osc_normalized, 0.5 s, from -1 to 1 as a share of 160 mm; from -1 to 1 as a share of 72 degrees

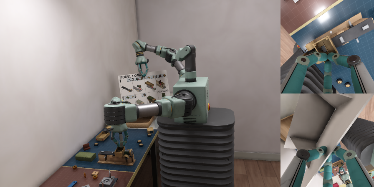R 444 -438 392, -17 20 -97, -63 73 26, 0, tips 0 -8 146, 5 5 146, -5 5 146. L 399 221 103, 1 1 -100, 100 3 1, 7, tips 0 9 144, 6 -4 144, -17 -7 146. Base. Camera -151 1427 704, 31 -92 -23, -95 -30 -8

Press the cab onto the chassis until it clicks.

[0.003, 0.000, -0.001, 0.000, 0.000, 0.000, 0.62, 0.000, 0.000, 0.000, 0.000, 0.000, 0.000, 0.000, 0.000, 0.000, 0.004, -0.055, -0.013, 0.000, 0.000, 0.000, 0.84, 0.000, 0.034, 0.015, 0.046, -0.031, 0.021, -0.024, -0.018, 0.024, 0.000, 0.000, 0.000]
